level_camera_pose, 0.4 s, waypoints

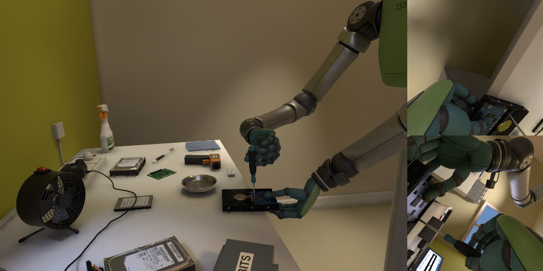R 121 237 681, -58 9 -81, 82 -2 -58, 13, tips 13 30 126, 21 58 124, 3 58 123, -12 66 122, -27 70 109. L 166 369 704, -96 6 29, -1 -98 18, 10, tips 16 -30 126, 23 -57 124, 4 -54 121, -12 -53 120, -28 -62 109. Camera 373, -1 24 97, 100 4 0
R530559420442509419582498442013t500500500i500500500m500500500r500500500l500500500 L542592426404506529499402518010t500500500i500500500m500500500r500500500l500500500

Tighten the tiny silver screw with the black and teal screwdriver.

R531560420416510446554498416000t504529490i499488495m501489495r500500501 L542593426404506529499402519000t501477493i498509496m500504498l500499500
